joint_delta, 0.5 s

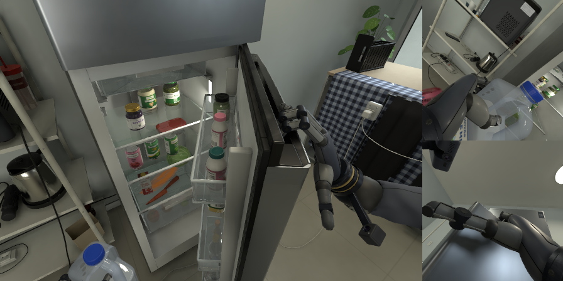R joints 85 69 -105 121 55 57 29, 424 -99 1121, 20 98 -1, 1 1 100, 66, tips 122 1 32, 23 80 105, 4 84 111, -13 79 107, -31 102 103. L joints -42 39 -23 126 100 62 9, 347 293 783, 95 -25 -18, -26 -97 0, 61, tips 9 -8 124, 20 -84 125, 3 -84 125, -13 -86 122, -27 -86 109. Torso joints 624. Base. Head 0 37. Camera 138 5 1349, 80 0 -60, 0 -100 0

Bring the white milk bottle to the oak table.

R500509499500497507505499t500499500i500500500m500500500r500499499l500500500 L498499501504500501502485t512452487i500526496m501515497r500506500l500503500 B500500499
